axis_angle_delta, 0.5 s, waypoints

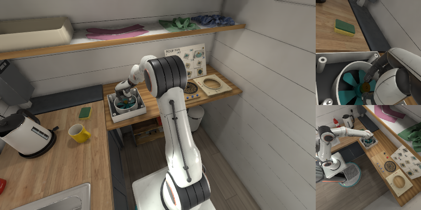R 715 86 70, 0 1 -100, 74 68 0, 13, tips 14 44 176, 28 93 178, 10 63 99, -14 58 89, -31 58 80. Camera 16 125 725, 63 -27 -73, -40 -92 0

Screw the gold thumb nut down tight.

position: 0.0 0.0 0.0; gripper: 0.0; thumb: -0.4 1.7 -0.2; index: 0.6 -1.7 -0.3; middle: 0.0 0.0 0.0; ring: 0.0 0.0 0.0; little: 0.1 0.0 -0.1
